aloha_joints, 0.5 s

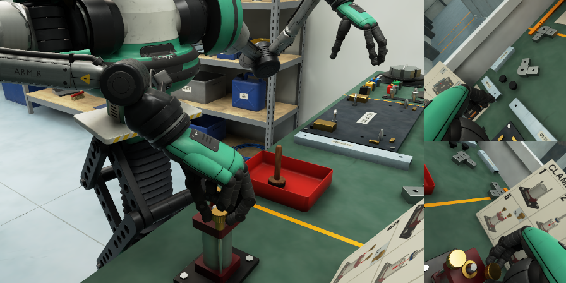R joints 104 67 -107 119 84 -45 11, 458 -159 140, 0 1 -100, 73 69 1, 16, tips 11 32 124, 24 62 125, 6 64 126, -10 43 56, -22 42 51. L joints -15 52 61 130 74 -102 6, 315 447 258, 1 0 -100, -100 0 -1, 96, tips 15 12 123, 21 -106 124, 4 -106 125, -12 -107 122, -28 -104 102. Torso joints 319. Base. Camera 777 -443 435, -69 60 -40, 66 75 -2
[-0.261, 0.914, 1.060, 2.274, 1.288, -1.788, 0.104, 1.00, 0.015, 0.012, 0.123, 0.021, -0.106, 0.124, 0.004, -0.106, 0.125, -0.012, -0.107, 0.122, -0.028, -0.104, 0.102, 1.817, 1.166, -1.868, 2.072, 1.468, -0.780, 0.190, 0.17, 0.011, 0.032, 0.124, 0.024, 0.062, 0.125, 0.006, 0.064, 0.126, -0.010, 0.043, 0.056, -0.022, 0.042, 0.051, 0.319, 0.000, 0.000, 0.000]

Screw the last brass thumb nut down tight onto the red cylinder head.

[-0.261, 0.913, 1.060, 2.274, 1.289, -1.788, 0.103, 1.00, 0.015, 0.012, 0.123, 0.021, -0.106, 0.124, 0.004, -0.106, 0.125, -0.012, -0.107, 0.122, -0.028, -0.104, 0.102, 1.818, 1.165, -1.869, 2.075, 1.459, -0.781, 0.205, 0.33, 0.012, 0.022, 0.124, 0.025, 0.071, 0.125, 0.006, 0.073, 0.126, -0.010, 0.041, 0.058, -0.022, 0.041, 0.053, 0.319, 0.000, 0.000, 0.000]
